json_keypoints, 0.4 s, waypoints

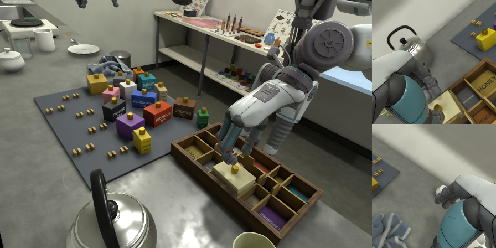R 591 -572 1163, 0 0 -100, 100 0 0, 119, tips 21 -14 152, 30 130 154, 6 130 155. L 663 274 1011, 2 1 -100, -99 16 -2, 28, tips 21 -33 153, 34 -82 155, 9 -82 154. Base. Camera 1030 478 1339, -57 -59 -56, -76 64 10
{"right": {"points": [590.6, -571.6, 1283.1, 521.2, -571.6, 1163.1, 660.2, -571.7, 1163.1], "thumb": [21.3, -13.6, 151.9], "index": [29.9, 129.6, 153.6], "middle": [5.8, 130.3, 154.5]}, "left": {"points": [660.2, 273.0, 1131.2, 638.7, 278.1, 1010.9, 686.4, 270.2, 1011.7], "thumb": [21.3, -33.4, 153.1], "index": [33.6, -82.2, 154.8], "middle": [9.1, -82.2, 154.5]}, "base": [0.0, 0.0, 0.000]}

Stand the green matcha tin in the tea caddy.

{"right": {"points": [590.9, -571.8, 1282.7, 521.4, -571.9, 1162.7, 660.4, -571.9, 1162.7], "thumb": [21.2, -13.5, 151.9]}, "left": {"points": [592.0, 140.7, 1142.7, 570.0, 143.0, 1022.4, 618.1, 140.0, 1023.1], "thumb": [21.6, -33.4, 153.1], "index": [33.6, -82.8, 154.8], "middle": [9.2, -82.0, 154.5]}, "base": [0.0, -0.1, 0.000]}
